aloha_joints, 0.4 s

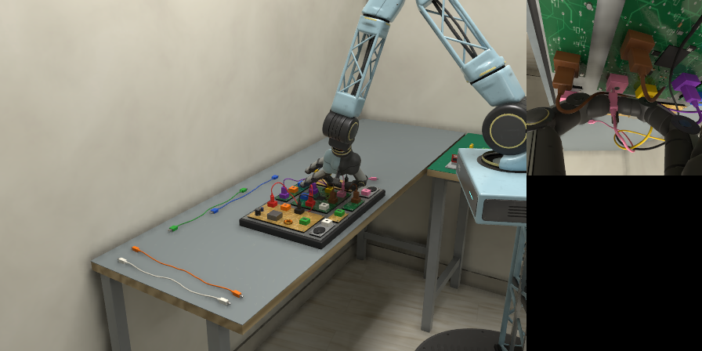R joints 24 33 21 134 -76 42 74, 508 -181 65, -3 -49 -87, 98 -17 7, 4, tips 0 -16 157, 30 126 155, 0 11 159, -30 126 155. Torso joints 497. Base. Camera 443 1474 739, 18 -92 -36, -98 -19 -3
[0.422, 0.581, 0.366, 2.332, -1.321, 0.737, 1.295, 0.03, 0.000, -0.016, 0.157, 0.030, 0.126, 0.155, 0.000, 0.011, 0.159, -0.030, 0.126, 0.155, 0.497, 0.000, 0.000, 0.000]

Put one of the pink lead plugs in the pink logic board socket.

[0.436, 0.583, 0.383, 2.327, -1.318, 0.747, 1.289, 0.00, 0.000, 0.006, 0.142, 0.030, 0.126, 0.156, 0.000, -0.022, 0.133, -0.030, 0.126, 0.155, 0.497, 0.000, 0.000, 0.000]
